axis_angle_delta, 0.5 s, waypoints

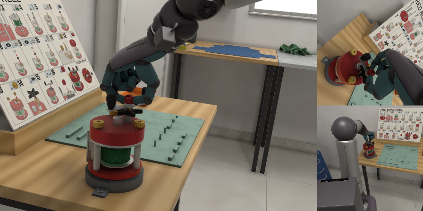R 574 -94 137, -8 -23 -97, 94 -34 0, 4, tips 16 33 106, 19 61 108, 7 44 70, -10 40 62, -21 39 57. Base. Camera 588 554 339, -10 -95 -29, -99 8 8

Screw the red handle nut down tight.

position: -0.1 0.0 0.1; rotation: -0.05 0.25 -0.97 0.2; gripper: 0.0; thumb: 0.5 2.2 -1.4; index: 0.4 -2.3 -1.5; middle: 0.0 0.0 -0.6; ring: 0.0 0.0 -0.4; little: 0.0 0.0 -0.4
base: 0.0 0.0 0.0
